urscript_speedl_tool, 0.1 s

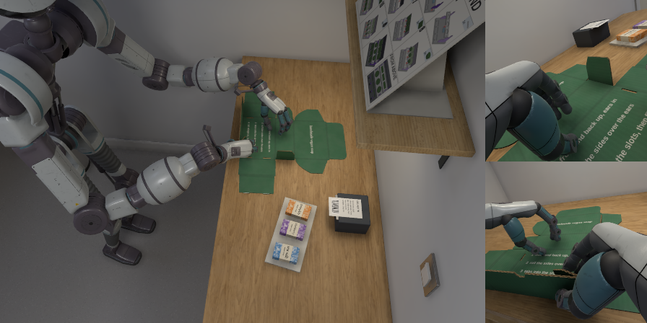R 1 1314 1039, 6 70 71, 100 -3 -5, 19, tips 22 40 151, 30 80 153, 6 80 153. L 142 1330 1134, 11 95 -30, -82 26 51, 35, tips 21 -31 153, 30 -86 155, 6 -87 154. Base. Camera 2220, 0 81 59, 100 0 0

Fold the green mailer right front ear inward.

speedl(in_tool([0.000, 0.000, 0.000, 0.00, 0.00, 0.00]), a=5) # right
rq_move(249) # right
set_thumb([0.000, 0.000, 0.000]) # right
set_index([0.000, 0.000, 0.000]) # right
set_middle([0.000, 0.000, 0.000]) # right
speedl(in_tool([0.000, 0.000, 0.000, 0.00, 0.00, 0.00]), a=5) # left
rq_move(135) # left
set_thumb([0.000, 0.000, 0.000]) # left
set_index([0.000, 0.000, 0.000]) # left
set_middle([0.000, 0.000, 0.000]) # left
set_base([0.000, 0.000, 0.00])
